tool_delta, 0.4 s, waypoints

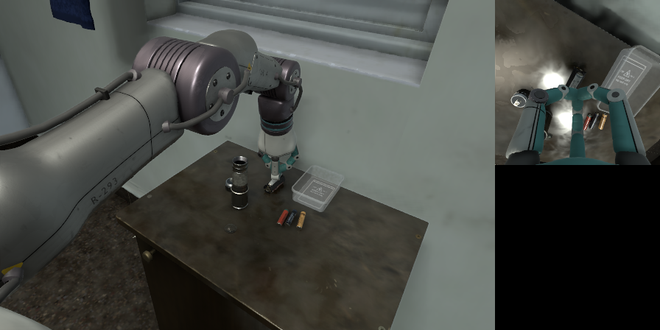R 75 417 559, 10 98 18, 76 4 -65, 0, tips 0 -4 111, 5 3 111, -5 3 111. Camera 1060, 1 58 81, 100 -2 0

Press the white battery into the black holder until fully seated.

R500506496499498552569t500462512i532519512m468518511
